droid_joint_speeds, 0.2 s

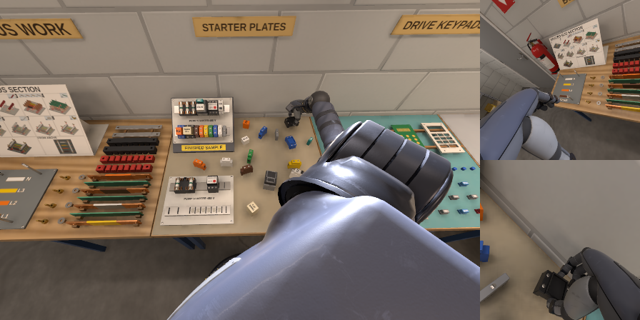R joints -2 37 36 68 38 -53 -13, 399 -686 55, 0 0 -100, 86 -51 0, 21, tips 15 21 124, 16 70 125, 7 43 68, -10 40 60, -21 40 55. L joints 43 60 -11 118 62 -101 30, 495 358 431, 0 0 -100, -100 0 0, 96, tips 15 12 123, 21 -106 124, 4 -106 125, -13 -107 122, -28 -104 102. Torso joints 910. Base. Head -44 57. Camera 101 -49 727, 39 -37 -84, -69 -72 0

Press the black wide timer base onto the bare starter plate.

[-0.32, -0.25, 0.06, 0.90, 0.04, -0.40, -0.02, 0.93, 0.000, 0.000, 0.000, 0.000, 0.000, 0.000, 0.000, 0.000, -0.005, 0.000, 0.000, -0.005, -0.002, -0.002, -0.005, 0.00, -0.01, -0.02, 0.00, -0.02, 0.00, 0.00, 0.00, 0.000, 0.000, 0.000, 0.000, 0.000, 0.000, 0.000, 0.000, 0.000, 0.000, 0.000, 0.000, 0.000, 0.000, 0.000, 0.005, 0.000, 0.000, 0.00, 0.00, 0.00]
